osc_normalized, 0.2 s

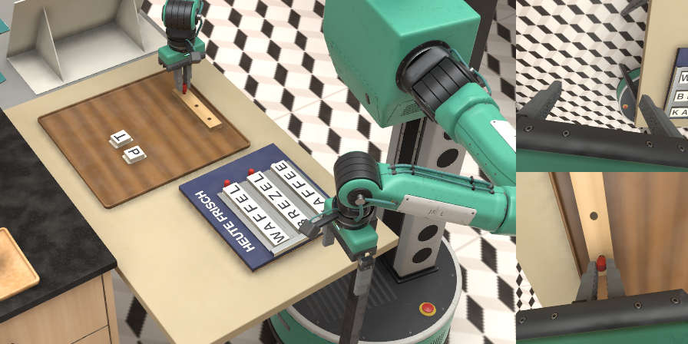R 456 -298 46, 0 1 -100, 98 21 0, 13. L 453 530 252, -1 0 -100, 0 -100 0, 110. Base. Camera 1032 1350 1421, -32 -65 -69, -91 40 4

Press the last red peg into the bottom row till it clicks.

[-0.017, 0.053, 0.107, -0.014, 0.005, -0.014, 1.00, 0.000, 0.000, 0.000, 0.000, 0.000, 0.000, -1.00, 0.000, 0.000, 0.000]
